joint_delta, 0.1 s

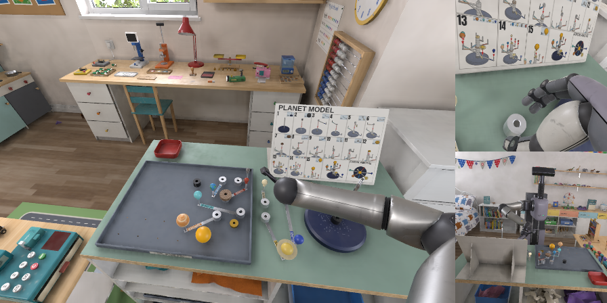R joints 92 62 69 109 -139 -77 137, 538 -273 868, 35 13 -93, 35 -94 0, 40, tips 12 13 105, 20 65 106, 5 66 105, -9 34 55. Torso joints 757. Base. Head -8 41. Camera 134 -14 1438, 75 -10 -66, -14 -99 0

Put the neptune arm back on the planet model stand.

R496501497494496508500500t500500500r500500499 B500500500
